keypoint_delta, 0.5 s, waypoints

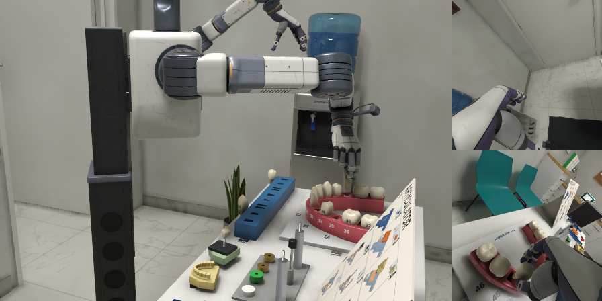R 368 410 1250, 1 100 1, 1 1 -100, 28, tips 15 24 124, 24 66 126, 7 67 125, -10 41 58, -22 41 52. L 234 79 1694, 0 100 0, -98 0 -21, 96, tips 15 12 123, 21 -106 124, 4 -106 125, -13 -107 122, -28 -104 102. Base. Camera 534, 1 27 96, 100 -2 0

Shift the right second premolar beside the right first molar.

R498508503501501483508500513t501508498i499495499m500497499r500500500l500500500 L500500500 B500500500
